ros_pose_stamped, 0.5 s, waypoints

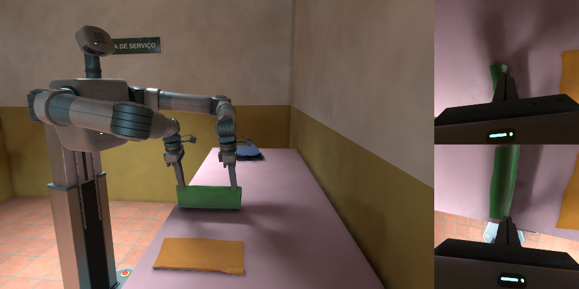R 428 60 951, 7 17 -98, 30 -94 -14, 2. L 642 126 951, 7 17 -98, 30 -94 -14, 2. Base. Camera 998 -888 1371, -38 90 -22, 92 39 -2
right_pose: {position: {x: 0.4277, y: 0.0599, z: 0.9510}, orientation: {x: -0.985, y: -0.147, z: -0.049, w: 0.078}}
right_gripper: {position: 0.0022}
left_pose: {position: {x: 0.6416, y: 0.1258, z: 0.9506}, orientation: {x: -0.985, y: -0.146, z: -0.048, w: 0.078}}
left_gripper: {position: 0.0022}
base: {forward: 0.0000, left: 0.0000, turn_left: 0.000}

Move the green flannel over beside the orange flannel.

right_pose: {position: {x: 0.4555, y: -0.0293, z: 0.8815}, orientation: {x: -0.976, y: -0.141, z: -0.039, w: 0.163}}
right_gripper: {position: 0.0011}
left_pose: {position: {x: 0.6687, y: 0.0368, z: 0.8808}, orientation: {x: -0.976, y: -0.142, z: -0.037, w: 0.160}}
left_gripper: {position: 0.0009}
